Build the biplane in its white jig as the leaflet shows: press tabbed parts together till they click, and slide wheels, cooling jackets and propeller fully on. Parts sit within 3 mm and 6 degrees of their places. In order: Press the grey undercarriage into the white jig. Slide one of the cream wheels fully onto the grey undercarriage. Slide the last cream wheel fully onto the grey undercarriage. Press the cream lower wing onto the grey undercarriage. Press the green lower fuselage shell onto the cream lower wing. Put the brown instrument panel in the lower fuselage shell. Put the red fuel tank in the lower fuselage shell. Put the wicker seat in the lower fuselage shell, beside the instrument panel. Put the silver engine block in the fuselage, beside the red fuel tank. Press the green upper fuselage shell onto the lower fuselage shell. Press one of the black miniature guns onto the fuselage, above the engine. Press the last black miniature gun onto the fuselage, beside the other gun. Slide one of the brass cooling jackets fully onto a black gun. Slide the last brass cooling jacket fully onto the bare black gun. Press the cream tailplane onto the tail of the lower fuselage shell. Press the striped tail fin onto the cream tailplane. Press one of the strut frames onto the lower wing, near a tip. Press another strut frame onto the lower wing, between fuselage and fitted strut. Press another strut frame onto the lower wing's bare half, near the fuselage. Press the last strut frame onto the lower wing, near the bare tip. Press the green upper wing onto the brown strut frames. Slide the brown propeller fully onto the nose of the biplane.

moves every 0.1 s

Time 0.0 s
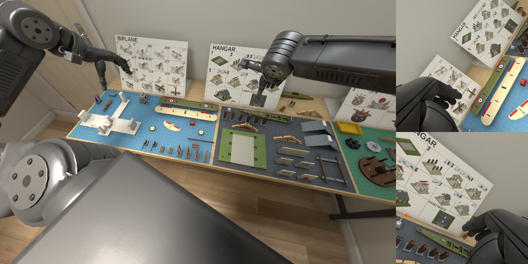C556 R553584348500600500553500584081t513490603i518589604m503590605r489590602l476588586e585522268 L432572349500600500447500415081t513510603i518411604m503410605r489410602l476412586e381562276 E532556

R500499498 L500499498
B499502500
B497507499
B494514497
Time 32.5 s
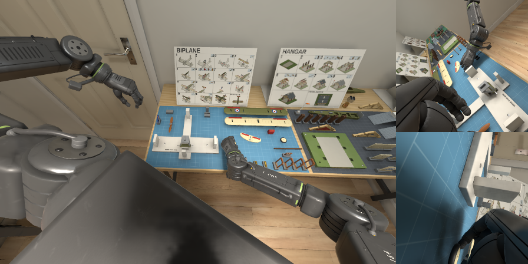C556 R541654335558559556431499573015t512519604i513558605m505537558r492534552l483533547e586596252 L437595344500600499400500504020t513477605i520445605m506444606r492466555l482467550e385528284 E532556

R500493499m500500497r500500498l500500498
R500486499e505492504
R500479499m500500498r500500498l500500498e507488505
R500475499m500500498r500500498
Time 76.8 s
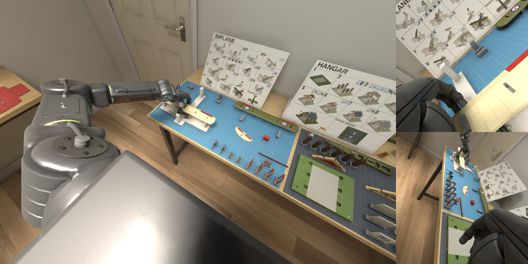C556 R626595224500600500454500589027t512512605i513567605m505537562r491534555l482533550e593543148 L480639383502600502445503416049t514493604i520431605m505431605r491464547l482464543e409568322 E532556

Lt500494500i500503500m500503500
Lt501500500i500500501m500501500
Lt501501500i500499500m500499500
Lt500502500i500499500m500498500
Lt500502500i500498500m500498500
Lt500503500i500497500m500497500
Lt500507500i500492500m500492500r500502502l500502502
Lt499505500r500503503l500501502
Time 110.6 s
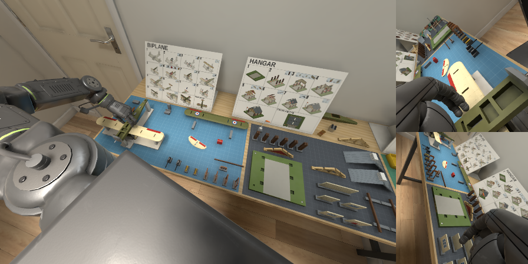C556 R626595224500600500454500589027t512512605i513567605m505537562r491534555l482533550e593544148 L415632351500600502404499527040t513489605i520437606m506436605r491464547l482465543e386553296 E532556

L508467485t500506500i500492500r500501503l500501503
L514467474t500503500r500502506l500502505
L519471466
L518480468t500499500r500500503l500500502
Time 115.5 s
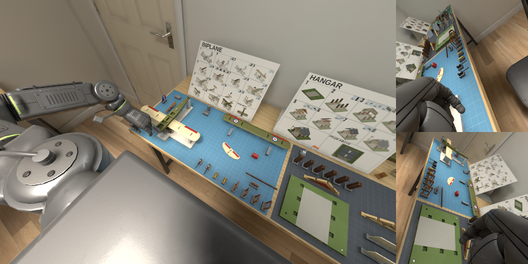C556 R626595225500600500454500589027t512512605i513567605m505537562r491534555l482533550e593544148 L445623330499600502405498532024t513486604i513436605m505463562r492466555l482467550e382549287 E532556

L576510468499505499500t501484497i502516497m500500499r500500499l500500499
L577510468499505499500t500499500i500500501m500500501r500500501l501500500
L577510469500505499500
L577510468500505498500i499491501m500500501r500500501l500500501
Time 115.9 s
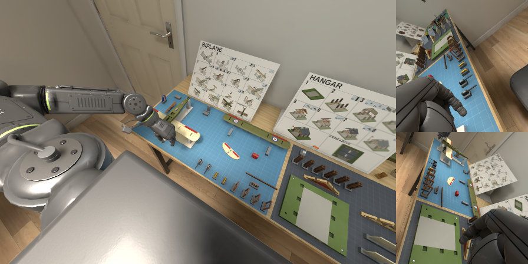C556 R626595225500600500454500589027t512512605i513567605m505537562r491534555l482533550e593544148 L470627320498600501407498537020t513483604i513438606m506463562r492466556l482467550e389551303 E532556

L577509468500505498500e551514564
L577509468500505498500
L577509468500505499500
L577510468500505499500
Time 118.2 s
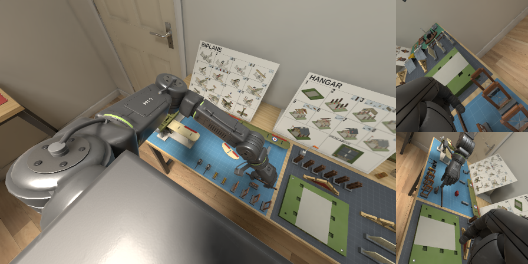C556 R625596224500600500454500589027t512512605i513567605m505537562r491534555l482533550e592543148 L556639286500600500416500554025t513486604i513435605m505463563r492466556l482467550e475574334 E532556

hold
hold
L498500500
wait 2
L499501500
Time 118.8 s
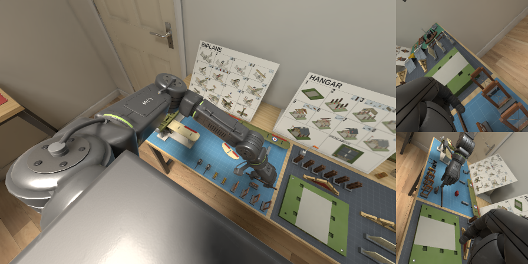C556 R625596224500600500454500589027t512512605i513567605m505537562r491534555l482533550e592543148 L555639286500600500416500554025t513486604i513435605m505463563r492466556l482467550e474574334 E532556

L499503500e503498500
L499505499
L498506499
L498507499
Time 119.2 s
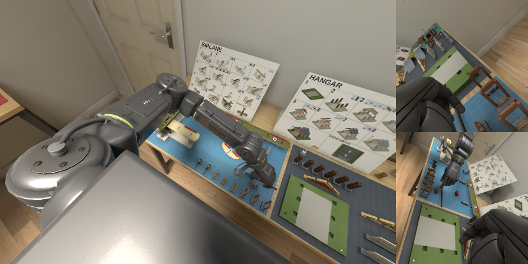C556 R625595224500600500454500589027t512512605i513567605m505537562r491534555l482533550e592543148 L555640286500600500416500554025t513486604i513435605m505463563r492466556l482467550e475573334 E532556

L498510500
L498514500
L499518500
L499518500
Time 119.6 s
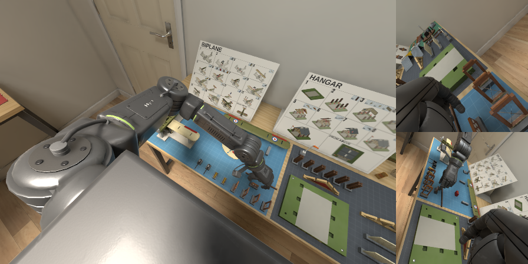C556 R625595224500600500454500589027t512512605i513567605m505537562r491534555l482533550e592543148 L555645286500600500416500554025t513486604i513435605m505463563r492466556l482467550e475576333 E532556

L499515499
L499510500
hold
hold
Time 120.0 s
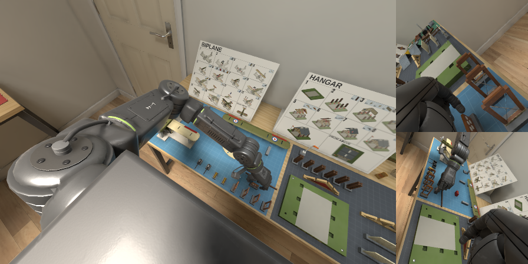C556 R625595224500600500454500589027t512512605i513567605m505537562r491534555l482533550e592543148 L555648286500600500416500554025t513486604i513435605m505463563r492466556l482467550e475578332 E532556

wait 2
Lt500497500i500502500
Lt500495500i500504500
Li500504500
Lt500496500i500504500
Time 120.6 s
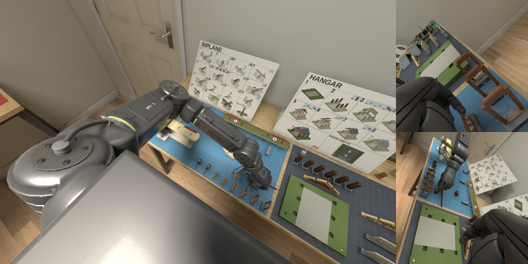C556 R625595224500600500454500589027t512512605i513567605m505537562r491534555l482533550e592543148 L555649286500600500416500554019t513483604i513438605m505463563r492466556l482467550e475578332 E532556

Lt500496500i500504500
Li500504500
Lt500497500i500504500
Lt500496500i500504500
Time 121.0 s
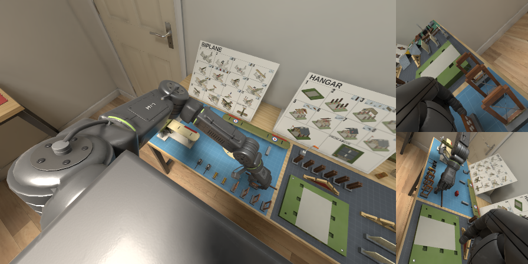C556 R625595224500600500454500589027t512512605i513567605m505537562r491534555l482533550e592543148 L555649286500600500416500554014t513479604i513442605m505463562r492466556l482467550e475578332 E532556

Lt500499500i500499500
Lt500497499i500504499m500500499r500500499l500500499
Lt500493498i501510497m500500497r500500497l501500498
Lt500492498
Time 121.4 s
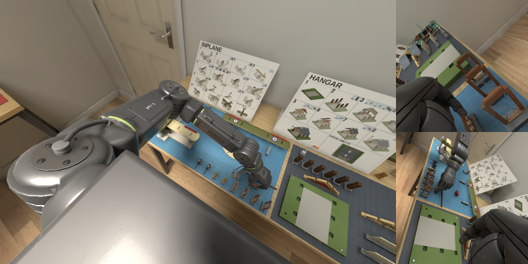C556 R625595224500600500454500589027t512512605i513567605m505537562r491534555l482533550e592543148 L555649286500600500416500554013t513478604i513443605m505463561r492466555l482467549e475578332 E532556

Lm500500497l501500498
Lt501492498m500500497r500500498l501500498
L498499500r500500498
L498495500m500500497r500500498l500500498
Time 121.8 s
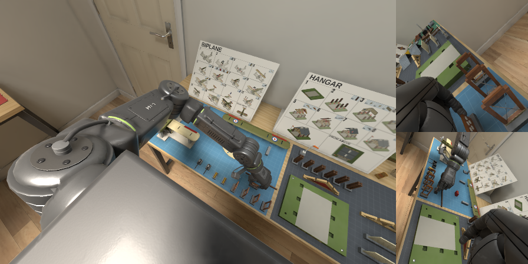C556 R625595224500600500454500589027t512512605i513567605m505537562r491534555l482533550e592543148 L555649286500600500416500554012t513478604i513444605m506463558r492466552l483467547e475578332 E532556

L498490500
L499482499m500500498r500500498l500500498
L499476499m500500498r500500498
L499475499
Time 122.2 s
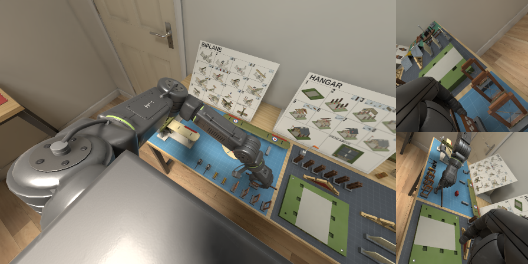C556 R625595224500600500454500589027t512512605i513567605m505537562r491534555l482533550e592543148 L555644286500600500416500554012t513478604i513444605m506463555r492466550l482467545e475576333 E532556

L499479500m500499498r500499498l500499499
L498486500
hold
hold
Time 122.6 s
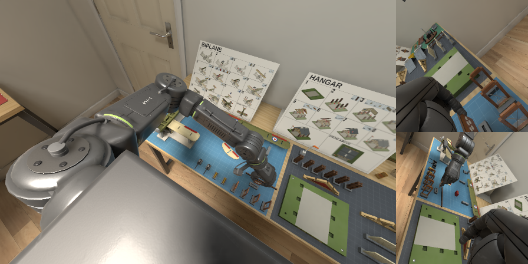C556 R625595224500600500454500589027t512512605i513567605m505537562r491534555l482533550e592543148 L555639286500600500416500554013t513478604i513444605m506462553r492466548l482466544e474573334 E532556

hold
Lt500492498r499499499l500499499
hold
L497499501
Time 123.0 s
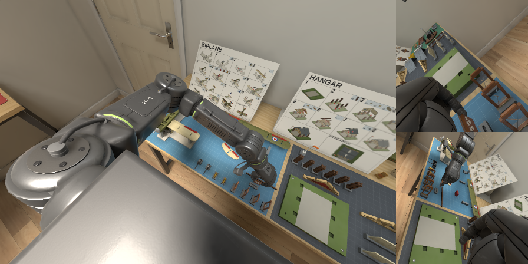C556 R625595224500600500454500589027t512512605i513567605m505537562r491534555l482533550e592543148 L555638286500600500416500554013t513478604i512444605m506462553r491465547l482465543e474573334 E532556

L493498505
L484496512
L473493521
L462490530e459482512
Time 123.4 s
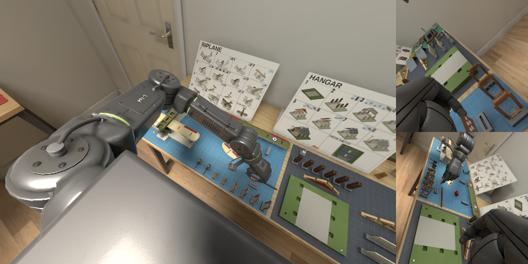C556 R625596224500600500454500589027t512512605i513567605m505537562r491534555l482533550e592543148 L550637290500600500416500554013t512478604i513444605m506462553r491465547l482465543e469572336 E532556

L452487538e448476512
L445486544500500501500
L441487547
L440489548
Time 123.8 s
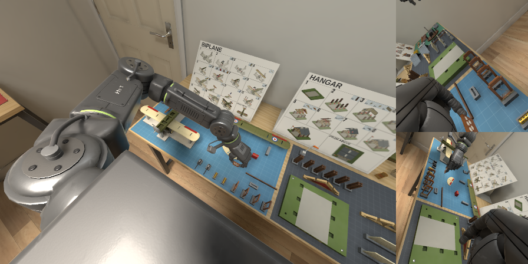C556 R625596224500600500454500589027t512512605i513567605m505537562r491534555l482533550e593543148 L536634302500600500416500554013t512478604i512444605m506462553r491465547l482465543e451564339 E532556

L439490548
L439490549
L439490549501500501500
L439491549e444487480
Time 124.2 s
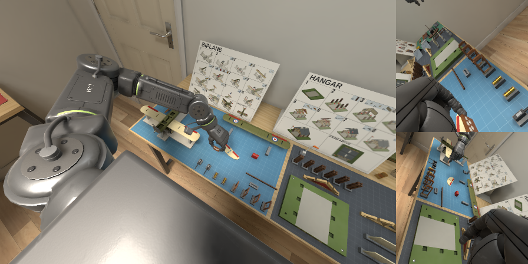C556 R625596224500600500454500589027t512512605i513567605m505537562r491534555l482533550e593543148 L514630320500600501416499554013t512478604i512444605m506462553r491465547l482465543e430560335 E532556

L439491549501501501500e451487479
L439491549
L439490549500501501500
L439490549
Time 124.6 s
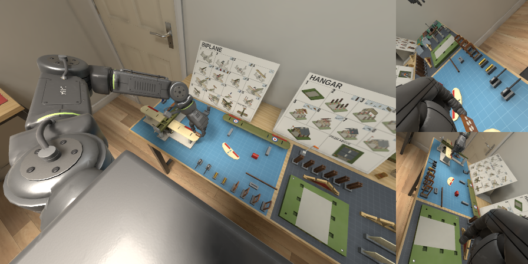C556 R626596224500600500454500589027t512512605i513567605m505537562r491534555l482533550e593544148 L495627336499600502416499554013t512478604i512444605m506462553r491465547l482465543e414556328 E532556

L439490549
L438491549
L438491549
L441492547
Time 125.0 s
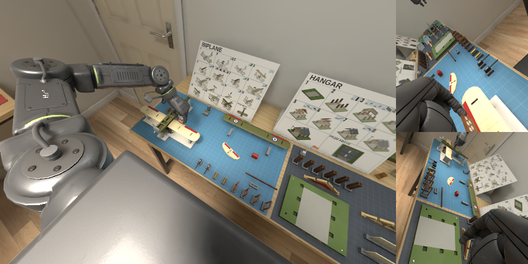C556 R626596224500600500454500589027t512512605i513567605m505537562r491534555l482533550e593544148 L478625349499600501416499555013t512478604i512444605m506462553r491465547l482465543e406555322 E532556

L446494543501501501500
L458501534
L473508522
L486512511
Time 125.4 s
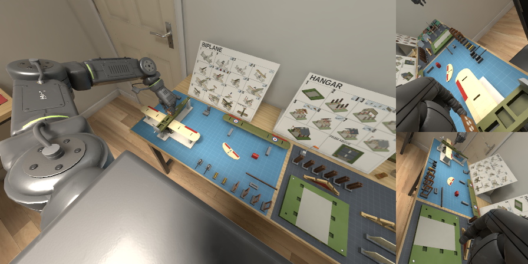C556 R626595224500600500454500589027t512512605i513567605m505537562r491534555l482533550e593544148 L464625361499600502417498555013t512478604i512444605m506462553r491465547l482465543e405555321 E532556

L494509504500500501500
hold
hold
L499500499
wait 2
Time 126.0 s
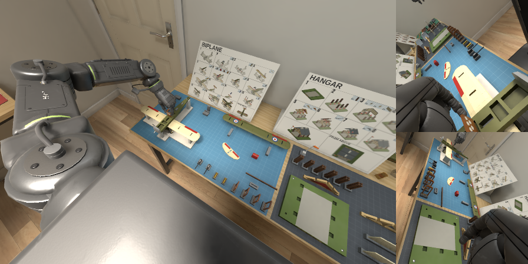C556 R626595224500600500454500589027t512512605i513567605m505537562r491534555l482533550e593544148 L463627363498600502417497555013t512478604i512444605m506462553r491465547l482465543e406555322 E532556

hold
L500499499
L500499498
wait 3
L500501500500499500500
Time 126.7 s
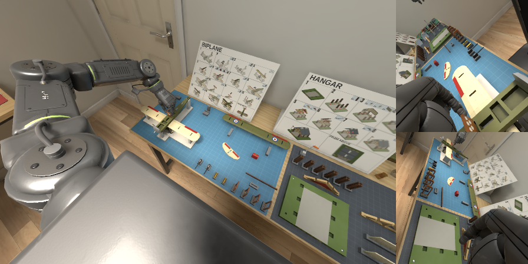C556 R626595224500600500454500589027t512512605i513567605m505537562r491534555l482533550e593544148 L463627362498600502417497555013t512478604i512444605m506462553r491465547l482465543e406555322 E532556

L500503500500497500500
Le501496502
hold
L500501499
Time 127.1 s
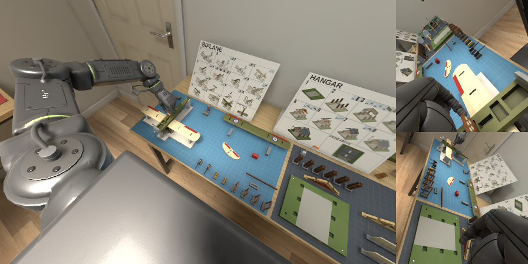C556 R626595224500600500454500589027t512512605i513567605m505537562r491534555l482533550e593543148 L463627362498600502415497553013t512478604i512444605m506462553r491465547l482465543e406554322 E532556

L500502499
L500504499
L500504500
hold
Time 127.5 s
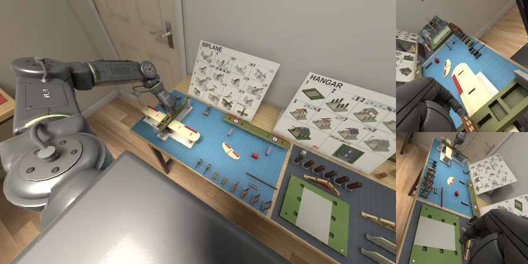C556 R626595224500600500454500589027t512512605i513567605m505537562r491534555l482533550e593544148 L463629362498600502415497553013t512478604i513444605m506462553r491465547l482465543e406554322 E532556

hold
L499500499
L499500499
hold
